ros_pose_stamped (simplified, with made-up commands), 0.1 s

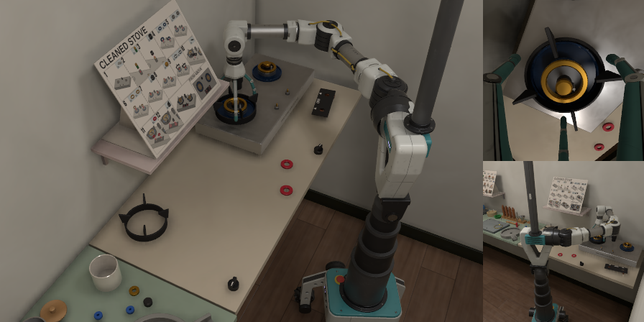R 550 -489 111, 0 0 -100, -91 42 0, 175, tips 0 -96 200, 83 48 199, -83 48 199. Base. Camera 458 1172 1434, 3 -71 -70, -100 -4 0
pose: {position: {x: 0.5501, y: -0.4890, z: 0.1114}, orientation: {x: 0.538, y: -0.843, z: 0.001, w: 0.001}}
gripper: {position: 0.1749}
thumb: {thumb_x: 0.0000, thumb_y: -0.0963, thumb_z: 0.1996}
index: {index_x: 0.0830, index_y: 0.0480, index_z: 0.1993}
middle: {middle_x: -0.0833, middle_y: 0.0484, middle_z: 0.1995}
base: {forward: 0.0000, left: 0.0000, turn_left: 0.000}

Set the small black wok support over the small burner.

pose: {position: {x: 0.5498, y: -0.4878, z: 0.1424}, orientation: {x: 0.538, y: -0.843, z: 0.001, w: 0.001}}
thumb: {thumb_x: 0.0000, thumb_y: -0.0962, thumb_z: 0.1997}
index: {index_x: 0.0824, index_y: 0.0487, index_z: 0.1994}
middle: {middle_x: -0.0828, middle_y: 0.0487, middle_z: 0.1996}
